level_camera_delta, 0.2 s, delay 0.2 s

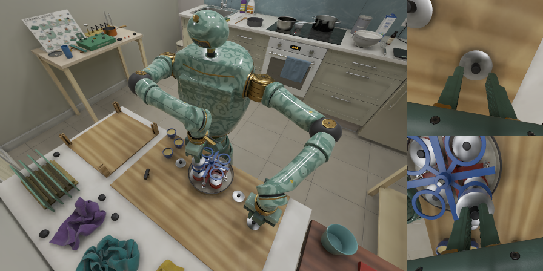R -19 598 425, 0 100 0, -39 0 -92, 12. L 198 714 231, -1 100 -1, 82 0 -58, 32. Base. Camera 773, 0 74 68, 100 0 0

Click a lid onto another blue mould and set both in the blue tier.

R500520499500500500488 L500526499500500500500
